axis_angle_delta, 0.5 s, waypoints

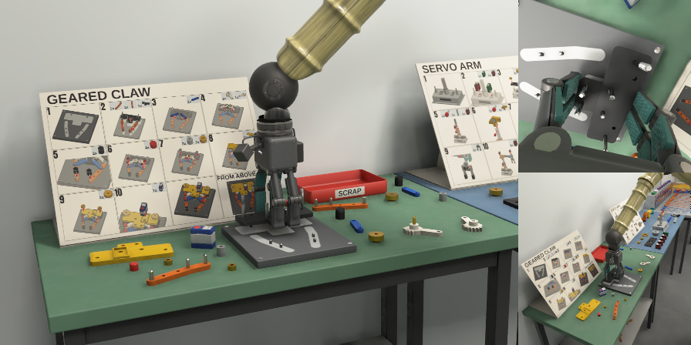R 829 -102 803, 1 0 -100, 86 -51 1, 76. Base. Camera 55 869 1188, 62 -74 -24, -77 -63 -4

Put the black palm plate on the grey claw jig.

position: 0.2 -0.1 -1.0; rotation: -0.05 1.00 0.00 0.5; gripper: 6.6
base: 0.0 0.0 0.0
